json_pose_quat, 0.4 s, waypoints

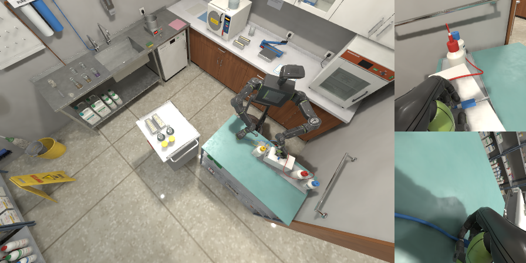R 497 -177 2, -30 -29 -91, 92 -33 -20, 0, tips 17 35 106, 19 52 109, 7 44 64, -10 42 57, -22 41 52. L 624 225 126, 40 -5 -92, -15 -99 -1, 11, tips 17 -28 106, 17 -66 108, 6 -43 75, -10 -40 66, -21 -39 59. Base. Camera 1235 -370 1513, -38 -14 -91, -37 93 1
{"right": {"position": [0.497, -0.177, 0.002], "rotation": [0.029, 0.786, 0.579, -0.214], "gripper": 0.000, "thumb": [0.017, 0.035, 0.106], "index": [0.019, 0.052, 0.109], "middle": [0.007, 0.044, 0.064], "ring": [-0.010, 0.042, 0.057], "little": [-0.022, 0.041, 0.052]}, "left": {"position": [0.624, 0.225, 0.126], "rotation": [0.013, 0.976, -0.072, 0.204], "gripper": 0.011, "thumb": [0.017, -0.028, 0.106], "index": [0.017, -0.066, 0.108], "middle": [0.006, -0.043, 0.075], "ring": [-0.010, -0.040, 0.066], "little": [-0.021, -0.039, 0.059]}, "base": [0.000, 0.000, 0.000]}

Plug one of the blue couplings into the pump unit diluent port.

{"right": {"position": [0.497, -0.177, 0.001], "thumb": [0.017, 0.040, 0.104], "index": [0.020, 0.046, 0.105], "ring": [-0.010, 0.043, 0.057], "little": [-0.021, 0.041, 0.053]}, "left": {"position": [0.624, 0.225, 0.125], "rotation": [0.012, 0.976, -0.073, 0.204], "gripper": 0.005, "thumb": [0.017, -0.032, 0.106], "index": [0.018, -0.061, 0.108], "little": [-0.021, -0.039, 0.060]}}
